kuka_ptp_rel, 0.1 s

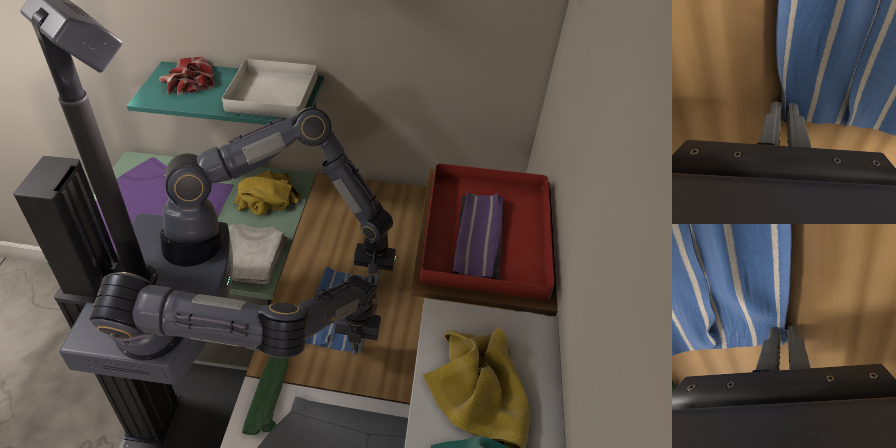R joints 2 90 38 69 -76 60 -24, 517 32 764, -2 0 -100, 100 -6 -2, 9. L joints 23 68 14 79 -54 42 -67, 533 268 765, -1 0 -100, -100 6 1, 7. Torso joints 593. Base. Camera 647 -918 2154, -13 70 -70, 99 16 -2

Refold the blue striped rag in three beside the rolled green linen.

R: PTP_REL {A1 -0.01, A2 0.06, A3 -0.04, A4 0.00, A5 0.00, A6 -0.01, A7 0.03}
R: GRIP(6.1)
L: GRIP(6.7)
